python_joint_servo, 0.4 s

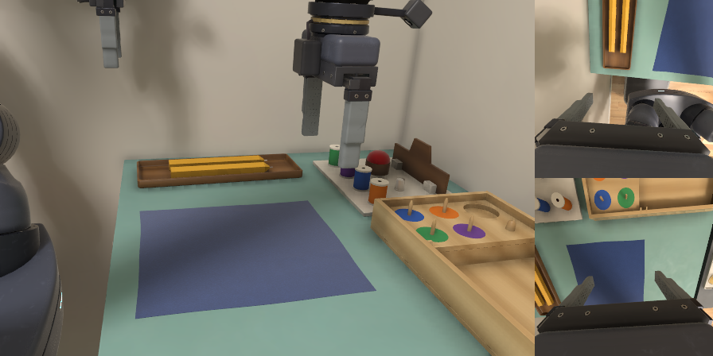R joints -33 39 -8 64 -13 87 28, 513 -37 171, 0 0 -100, 0 -100 0, 110. L joints 1 -19 10 107 -17 95 7, 262 270 228, 0 0 -100, 0 -100 0, 110. Torso joints 374. Base. Camera 306 -506 323, 26 89 -37, 97 -26 4
right.servo_j([-0.574, 0.675, -0.134, 1.119, -0.229, 1.513, 0.495])
right.gripper.move(0.110)
left.servo_j([0.015, -0.325, 0.169, 1.861, -0.293, 1.650, 0.128])
left.gripper.move(0.110)
torso.move(0.374)
base.move(0.000, 0.000, 0.000)

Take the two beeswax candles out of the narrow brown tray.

right.servo_j([-0.575, 0.678, -0.134, 1.118, -0.229, 1.512, 0.496])
left.servo_j([0.016, -0.325, 0.166, 1.863, -0.294, 1.648, 0.125])
base.move(0.000, -0.017, 0.000)
